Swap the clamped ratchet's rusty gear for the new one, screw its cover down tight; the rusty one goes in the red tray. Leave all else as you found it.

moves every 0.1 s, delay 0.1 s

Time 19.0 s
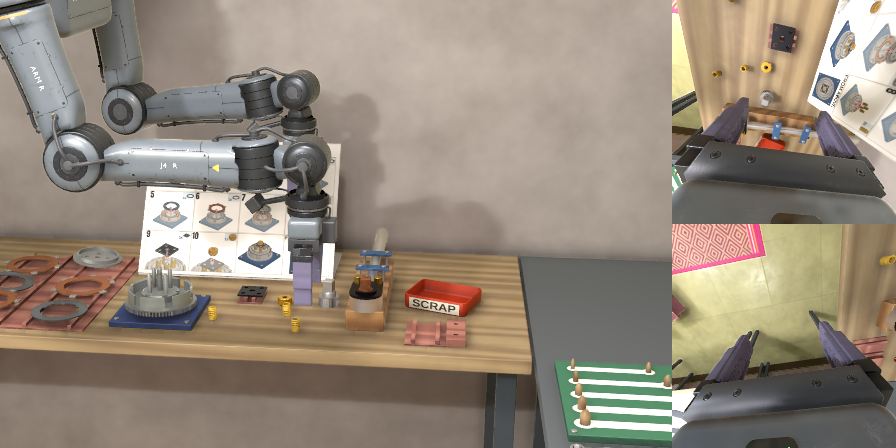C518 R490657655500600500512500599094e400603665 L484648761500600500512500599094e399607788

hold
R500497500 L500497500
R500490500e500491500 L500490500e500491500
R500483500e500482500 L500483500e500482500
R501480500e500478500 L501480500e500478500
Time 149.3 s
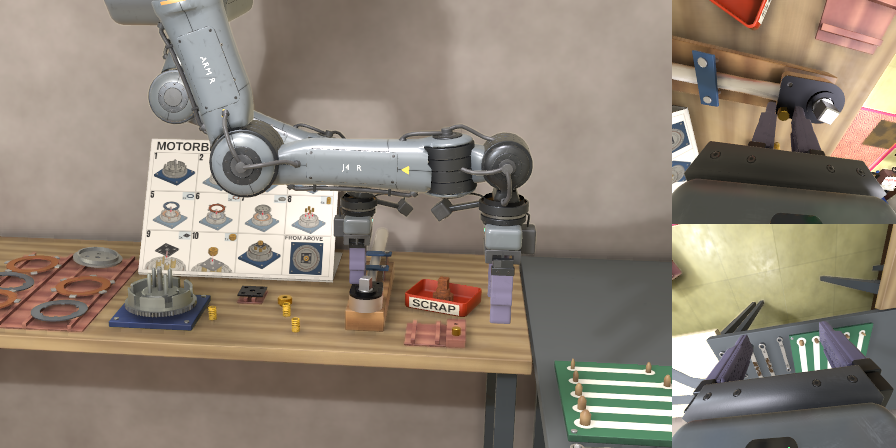C518 R560647613500600500511500599094e470593622 L512680733499600499497499400024e431592737

hold
hold
L500500500500501500476
hold
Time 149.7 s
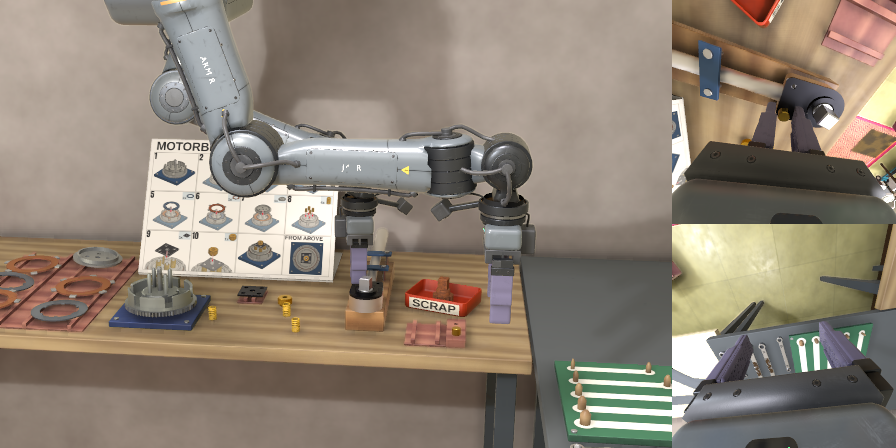C518 R560647613500600500511500599094e470593622 L513680733500600500502500400024e431592736

hold
hold
hold
hold
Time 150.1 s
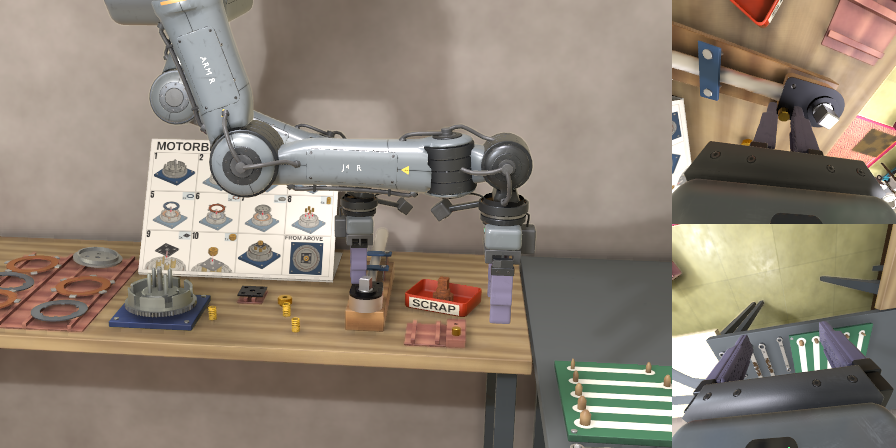C518 R560647613500600500511500599094e470593622 L513680733500600500502500400015e431592736

hold
hold
L500500500500510500500
L501500500500532500500
L501500500500548499500
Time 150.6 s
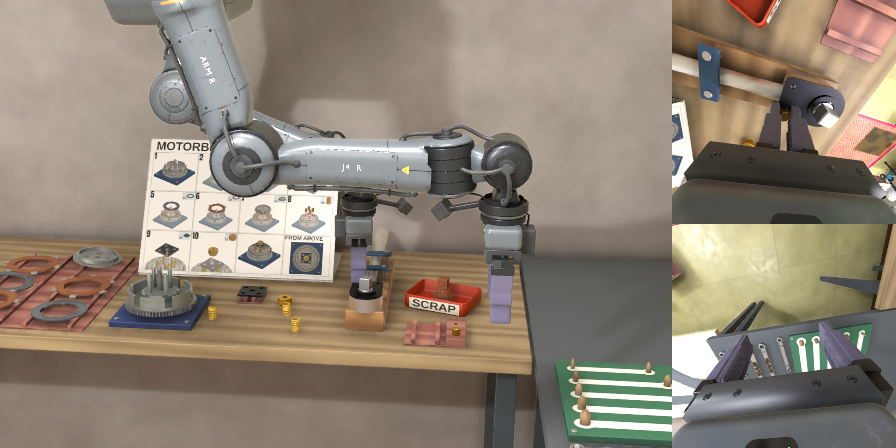C518 R560647613500600500511500599094e470593622 L513680733500600500488500401014e430592740

L501500500500553499500
L501500500500554500500e501501530
L501500500500554500500
L501500500500555500500
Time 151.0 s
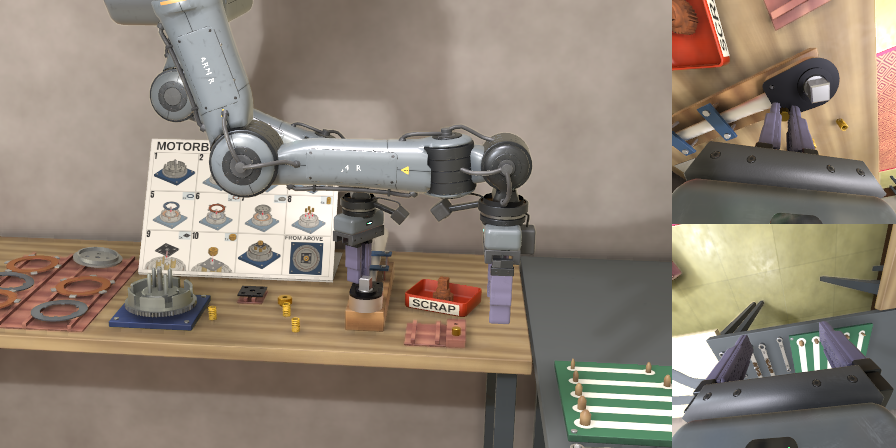C518 R560647613500600500511500599094e470593622 L513680733500600500420500440014e430592752

L501500500500555500500
L501500500500554499500
L501500500500554499500e513500526
L501500500500555500500
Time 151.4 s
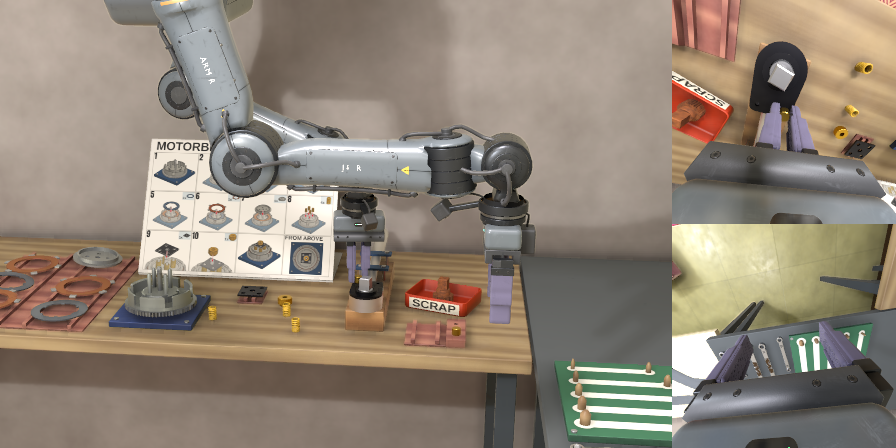C518 R560647613500600500511500599094e470593622 L513680733500600500402500520014e434592762

L501500500500555500500
L501500500500554500500e522498528
L501500500500554499500
L502500500500554499500
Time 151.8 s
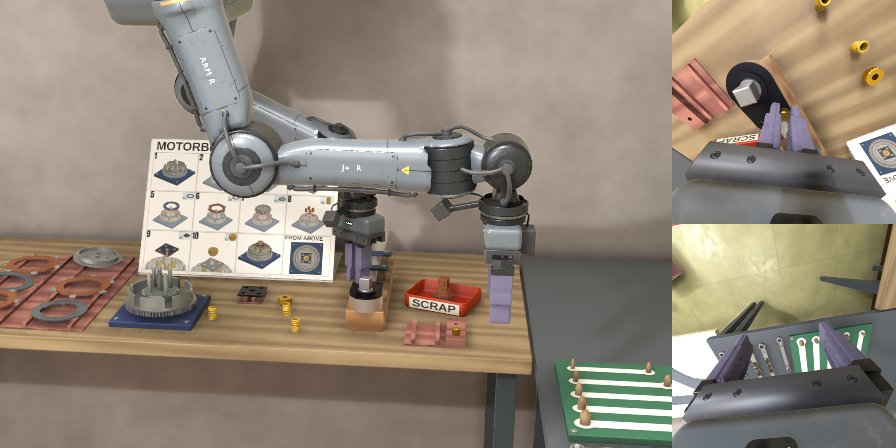C518 R560647613500600500511500599094e470593622 L513680733500600500440500580014e440592770

L502500500500554500500
L502500500500554500500
L502500500500554499500
L502500499500555499500
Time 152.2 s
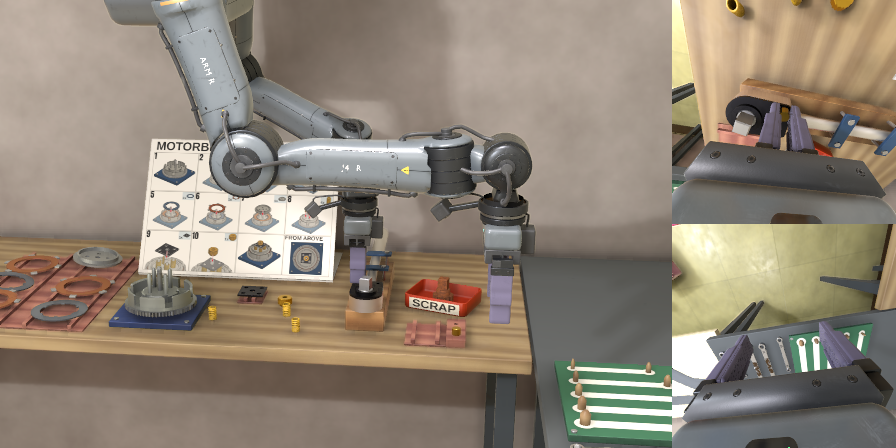C518 R560647613500600500511500599094e470593622 L512680733499600500529500596014e456588785

L502500499500554500500
L502500499500554500500
L501500499499554500500
L501500499499554500500
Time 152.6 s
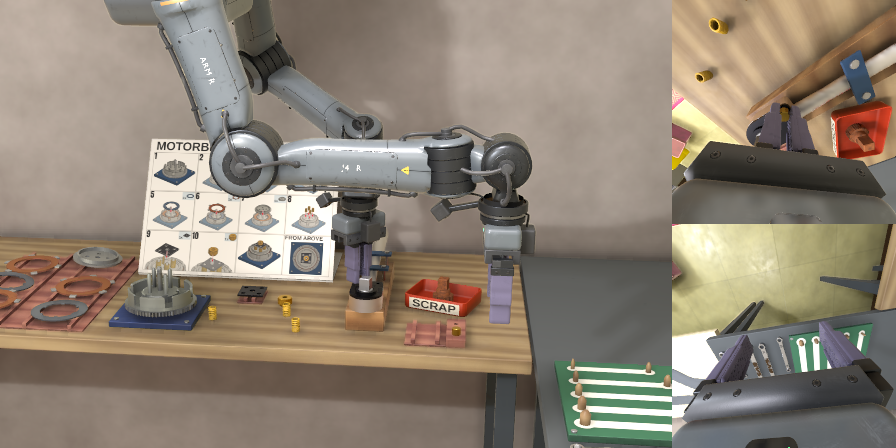C518 R560647613500600500511500599094e470593622 L513680733500600500591500542014e470583793

L501500499500554500500
L501500499500554500500
L501500499499554500500
L501500499499554500500
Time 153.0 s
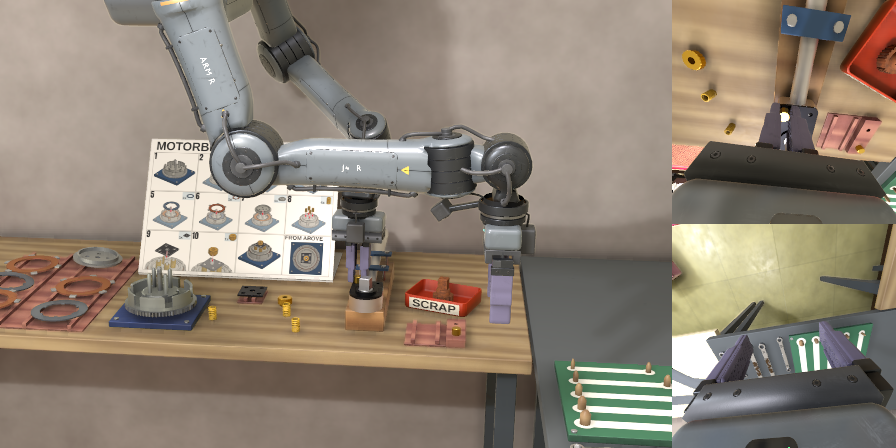C518 R560647613500600500511500599094e470593622 L513680733500600500592500461014e481578796

L501500499500554500500
L501500499500554500500
L501500499500554500500
L501500499500554500500
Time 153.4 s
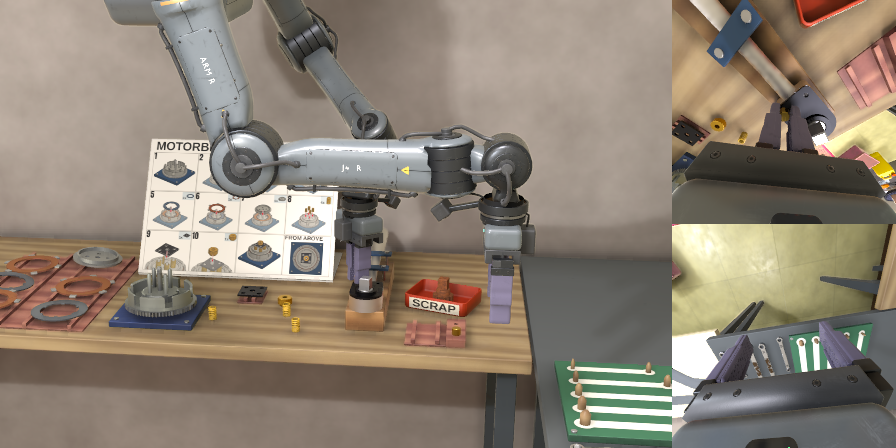C518 R560647613500600500511500599094e470593622 L513680733500600500542500409014e488575797

L501500499499554500500
L500500500499554500500
L500500500500553500500
L500500500500553500500
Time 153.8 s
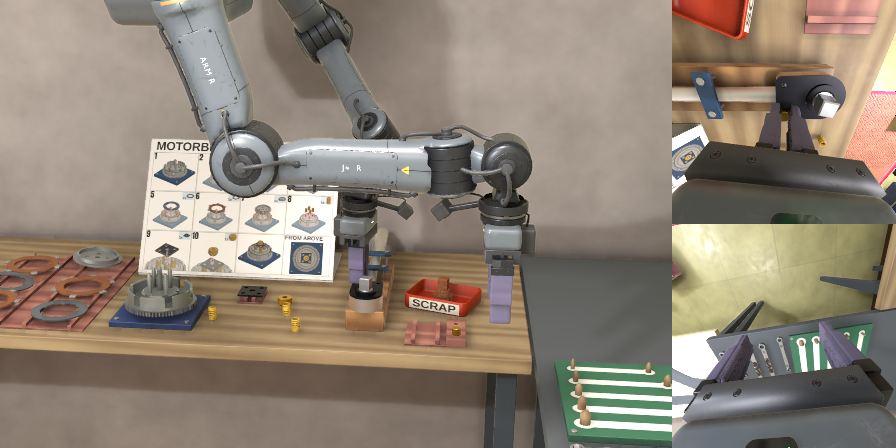C518 R560647613500600500511500599094e470593622 L513680733500600500452500412014e498569796

L501500500500554500500
L501500500500554500500
L501500500500554500500
L501500500500554500500
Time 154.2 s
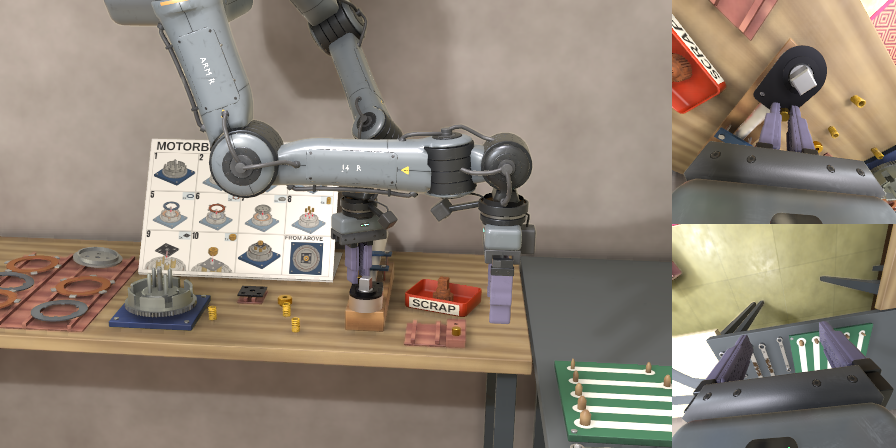C518 R560647613500600500511500599094e470593622 L513680733500600500403500476014e505565795

L501500500500555500500
L501500500499550500500
L501500500499539500500
L500500499500531500500e515491491
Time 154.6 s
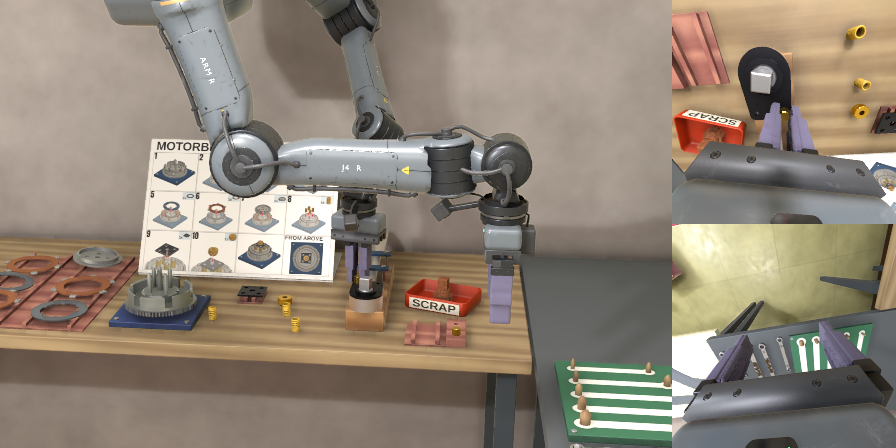C518 R560647613500600500511500599094e470593622 L513680734500600500414500550014e512561792

L500500498500529500500e524486483
L500500499500522500500e525484482
L500500500500510500500
hold
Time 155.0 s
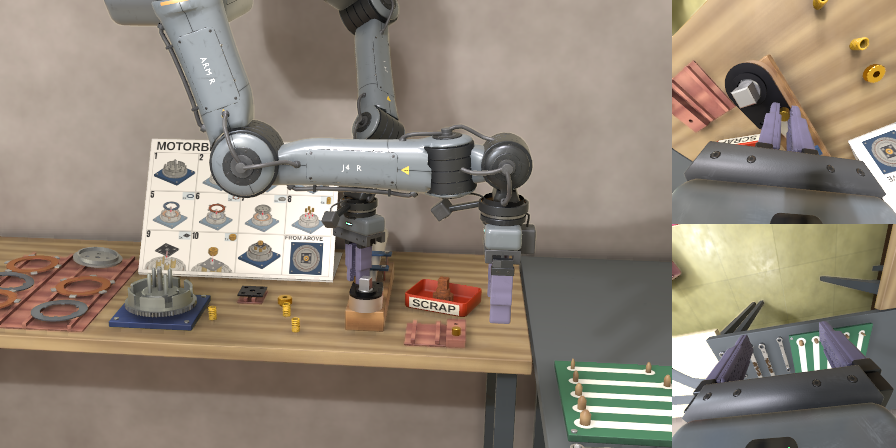C518 R560647613500600500511500599094e470593622 L513680733500600500436500577014e519556787

hold
hold
L500500499500499500512
hold
hold
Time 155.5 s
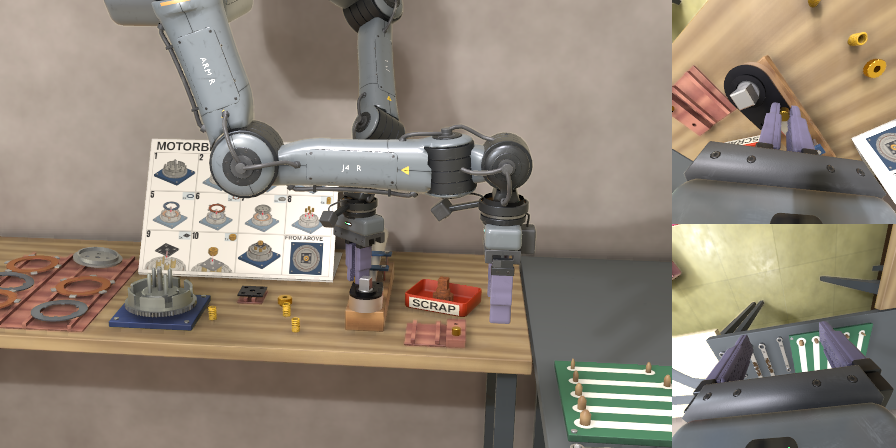C518 R560647613500600500511500599094e470593622 L513680733500600500438500579014e520556786

hold
hold
L500500501
hold
hold
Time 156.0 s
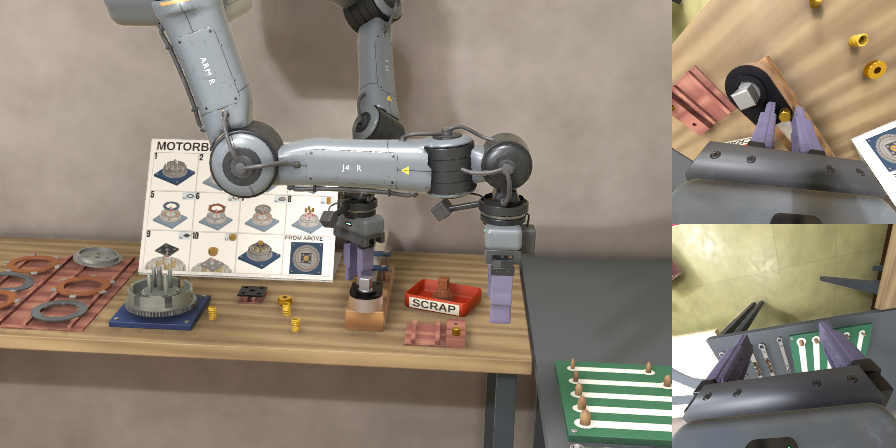C518 R560647613500600500511500599094e470593622 L513680733500600500438500578025e520556786

hold
L500494500500500500503
L501488500500497500500
L504484498500481500500
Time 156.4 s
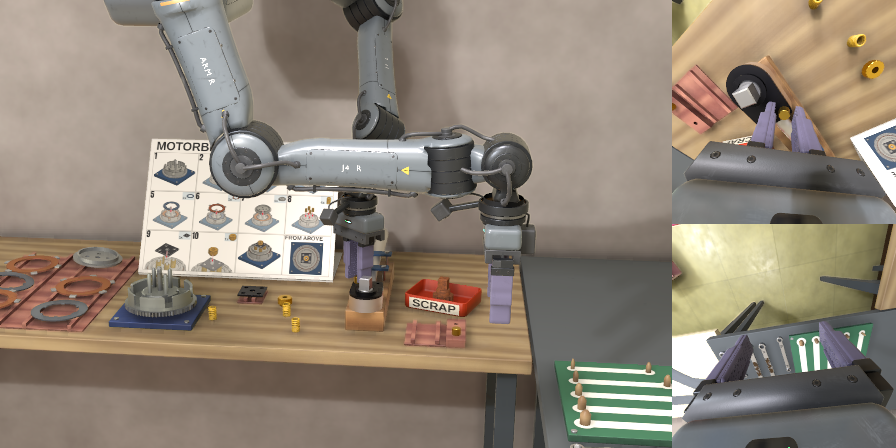C518 R560647613500600500511500599094e470593622 L513678733500600500437500578026e520555787

L507484494500464500500
L513490490500454500500
L519498486500449500500
L522502484500447500500
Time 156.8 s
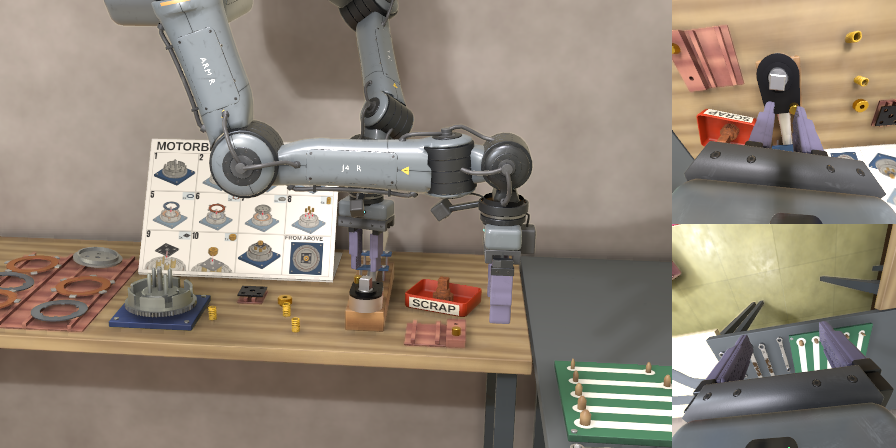C518 R560647613500600500511500599094e470593622 L519673729500600500402500521028e517557789

L521504483500447500500
L521505484500446500500
L522505483500446500500
L521506482500447500500
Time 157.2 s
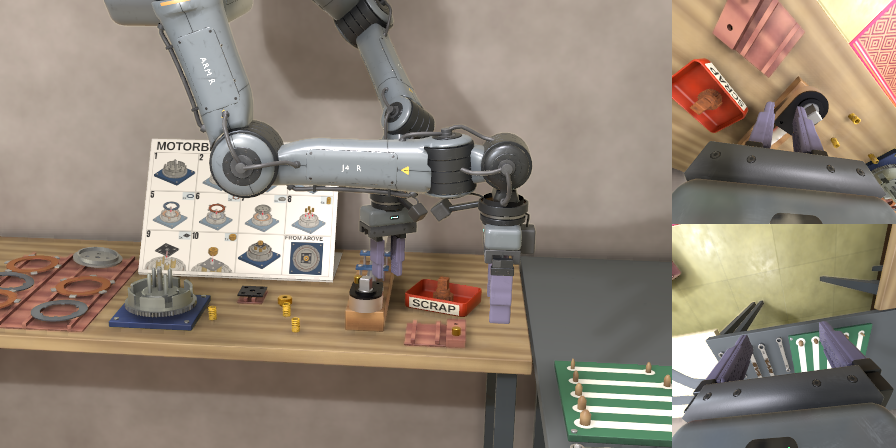C518 R560647613500600500511500599094e470594622 L528675722499600500418499442028e515564784

L522504484501447500500
L521504485501447500500
L521504484500447499500
L521505485500447499500
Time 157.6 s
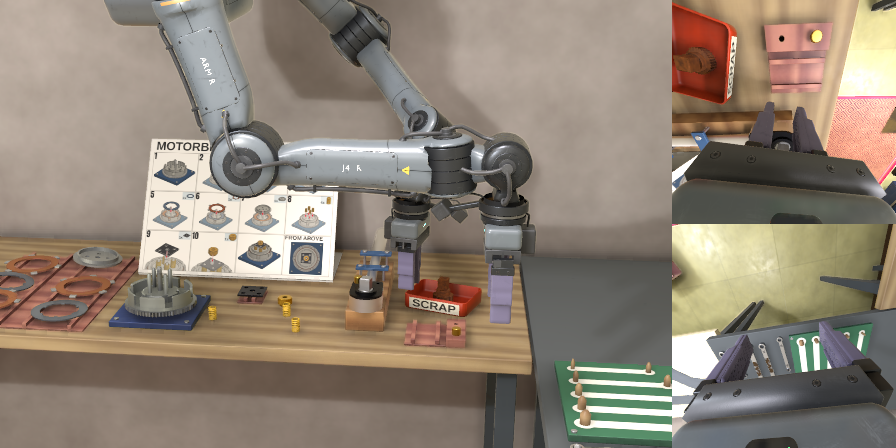C518 R560647613500600500511500599094e470594622 L537676716499600500477500403028e513569778

L522504485500447500500
L522504484500447500500
L521505484500447500500
L520506484500447500500
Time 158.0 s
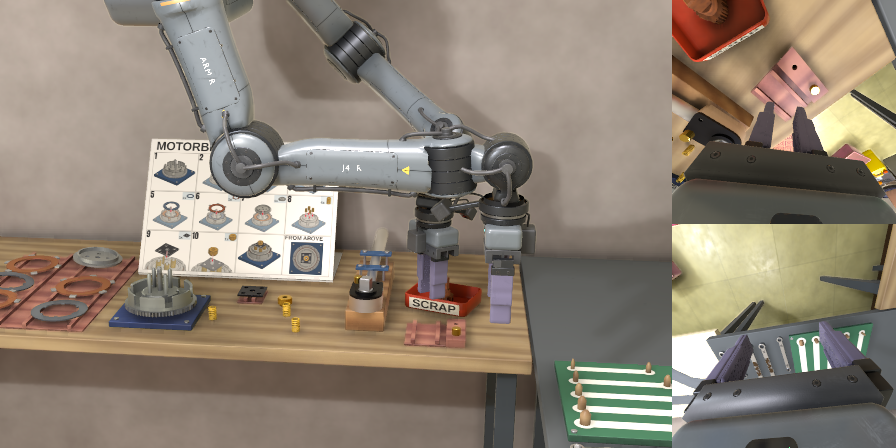C518 R560647613500600500511500599094e470593622 L548679708499600500564500423028e510577765

L520508485501447500500
L518513487501447499500
L514518489500448499500
L509521494500452500500
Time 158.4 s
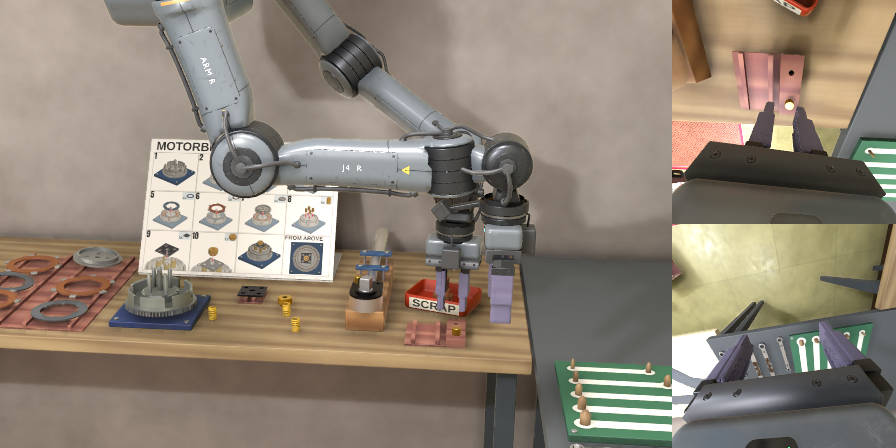C518 R560647613500600500511500599094e470593622 L555683703500600500599500485028e509580755

L505522497500459500500
L502519499500476499500
L500514500500492499500
L501507500
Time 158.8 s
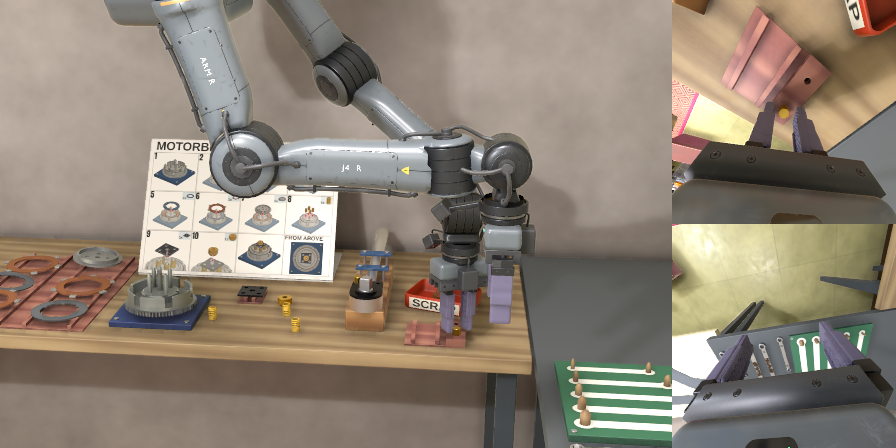C518 R560647613500600500511500599094e470593622 L556692702499600500594501534028e506583746

hold
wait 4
L500500500500500500472
hold
hold
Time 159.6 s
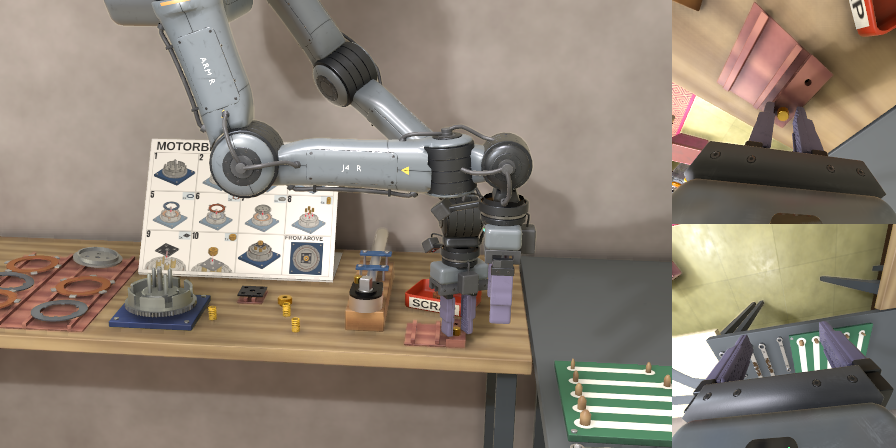C518 R560647613500600500511500599094e470593622 L557693702500600500594500534028e506583745

L500500500
hold
hold
hold
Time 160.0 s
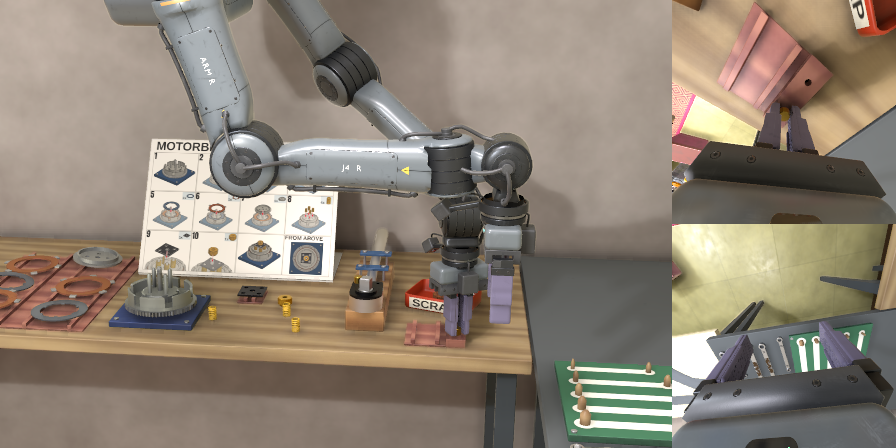C518 R560647613500600500511500599094e470593622 L557693702500600500594500534014e506583745

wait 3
L500494500
L500487500500497500500
L499482501500481500500
L498480502500463500500
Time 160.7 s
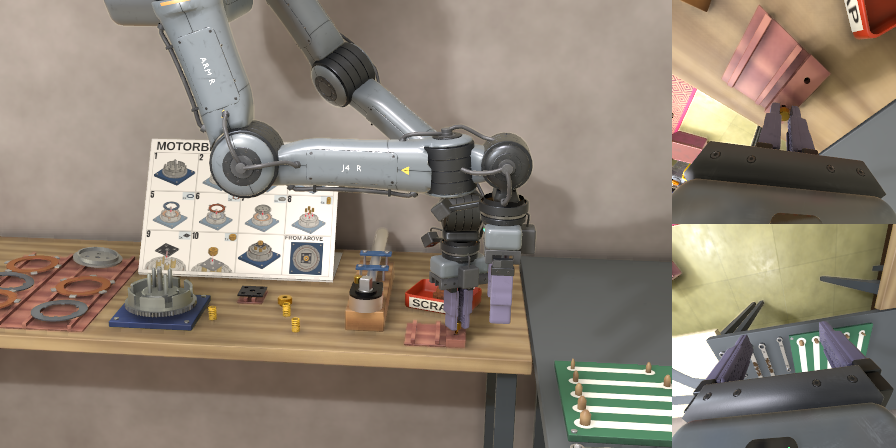C518 R560647613500600500511500599094e470593622 L557690702500600500592500540014e505583747

L496479504500452501500
L494479506500448501500
L490481508501448500500
L487485511501447500500
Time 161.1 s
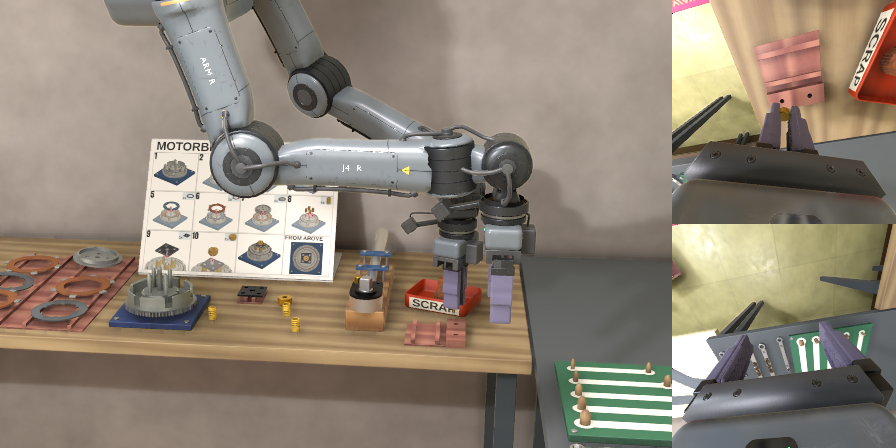C518 R560647613500600500511500599094e470593622 L555680704500600500541501591014e494589751

L485489514500447500500e460512501
L484492515500447500500
L483494515501447500500
L482496515500448500500
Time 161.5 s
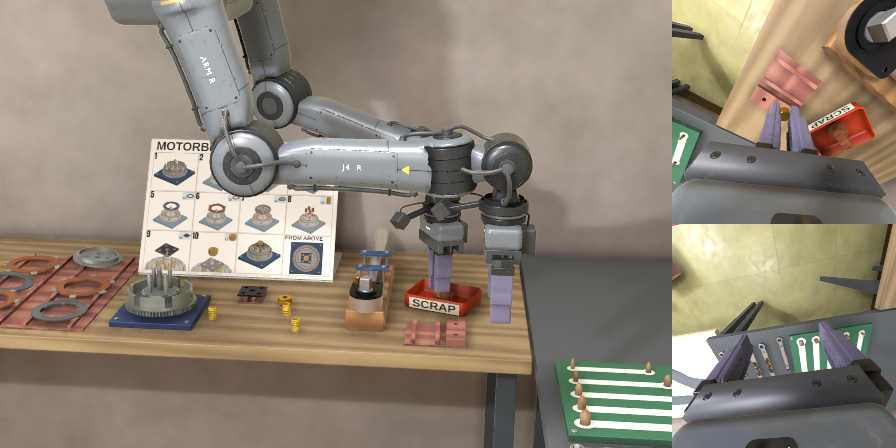C518 R560647613500600500511500599094e470593622 L547675711500600500452500588014e472596751

L482497515500448500500
L483497516501447500500
L483497515501448500500
L483497516500448500500
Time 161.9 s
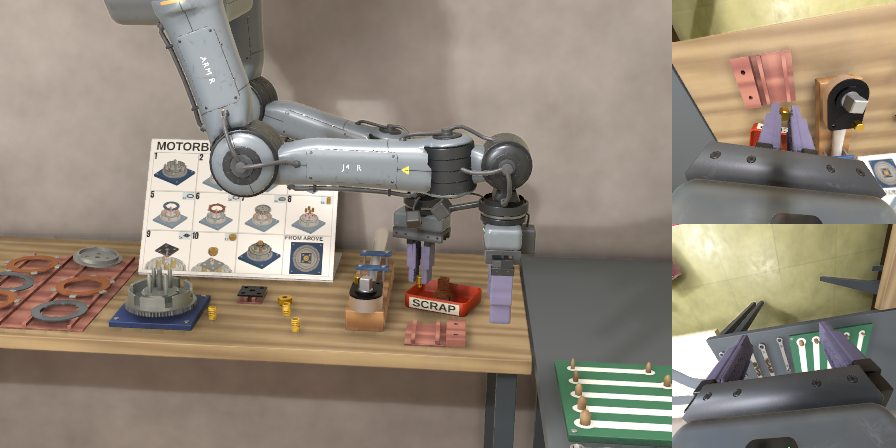C518 R560647613500600500511500599094e470593622 L539673717500600500403500525014e457597749

L482497516500448500500
L482497515501448500500
L483497516501448500500e480498502
L483497516501448500500
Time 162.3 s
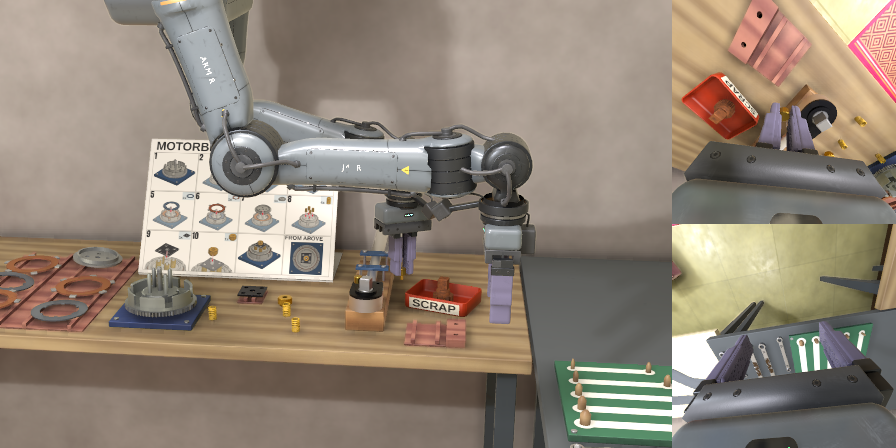C518 R560647613500600500511500599094e470593622 L531672724500600499416500446014e446596748

L483497516501447500500
L483498514500448500500
L487504512500452500500
L491510509501458500500e497498475
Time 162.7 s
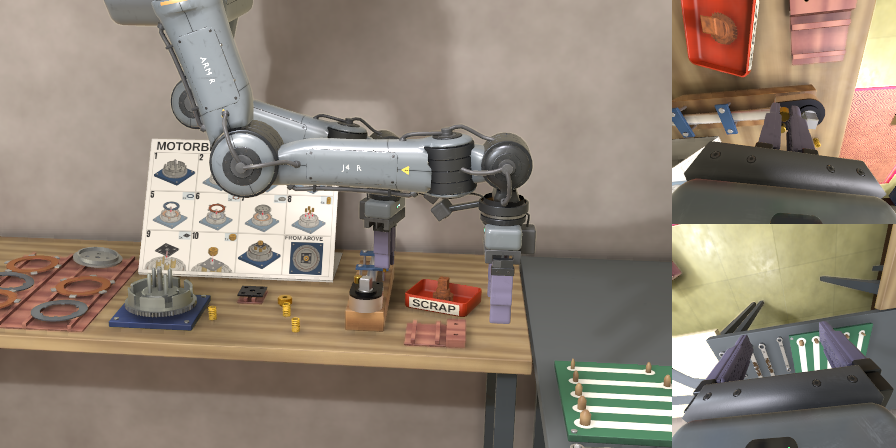C518 R560647613500600500511500599094e470593622 L524672731500600499480499402014e439595743

L495512504501475500500e502499476
L498510500e504499485
L500506501
L501502500500500500500
